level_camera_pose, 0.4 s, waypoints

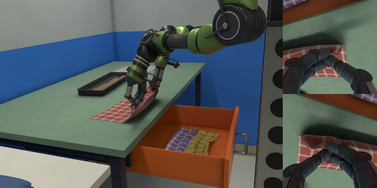R 44 320 1215, -29 96 -7, 2 -6 -100, 0, tips 0 -9 145, 12 4 147, -12 6 147. L -46 321 992, -16 96 25, -68 7 -73, 0, tips 0 1 144, 12 -8 147, -12 -12 144. Base. Camera 1204, -1 28 96, 100 5 0
R511580554471596493502494400000t500500500i500500500m500500500 L489580498484596525432507427000t500500500i500500500m500500500 B500500500

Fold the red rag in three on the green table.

R511581554471596493502493400000t500521489i500483491m500482491 L488581498484596525431507428000t500484490i500519491m500509496
